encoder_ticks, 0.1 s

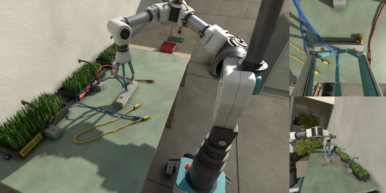R joints 116 36 -109 94 -74 82 -7, 547 -98 87, -1 0 -100, -48 -88 0, 4, tips 0 -8 198, 7 4 198, -7 5 198. Torso joints 271. Base. Camera 175 612 666, 26 -72 -65, -94 -35 2
3364,2455,811,3112,1201,2986,1968,4,0,-8,198,7,4,198,-7,5,198,271,0,0,2048

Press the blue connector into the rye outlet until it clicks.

3364,2454,811,3111,1200,2986,1967,17,0,12,190,-14,-8,188,15,-8,188,271,0,0,2048
